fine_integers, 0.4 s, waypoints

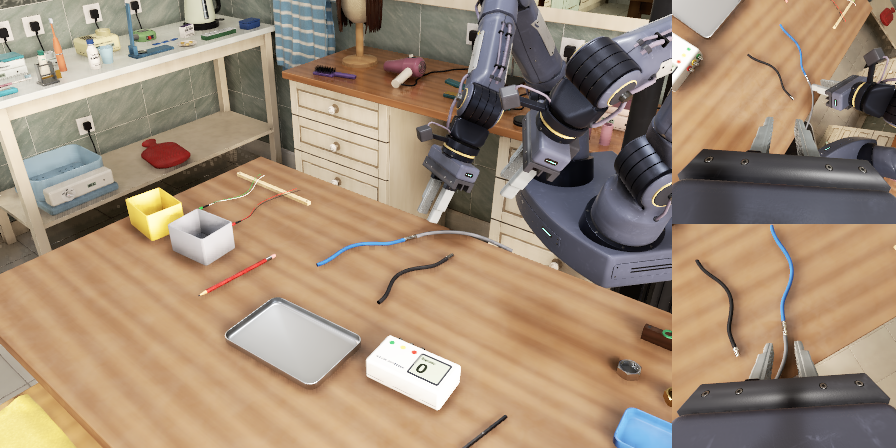R 471 132 55, 42 10 -90, 24 -97 1, 30. L 408 343 222, 29 -41 -87, -32 -89 31, 30. Camera 781 1156 668, -10 -85 -51, -99 14 -3
47063,13180,5520,-29945,-3738,-6849,2959,40849,34315,22181,26938,-3713,4984,3023

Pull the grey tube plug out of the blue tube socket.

47436,13184,4740,-29851,-3684,-6861,2959,41031,34194,22095,27018,-4381,4862,3023
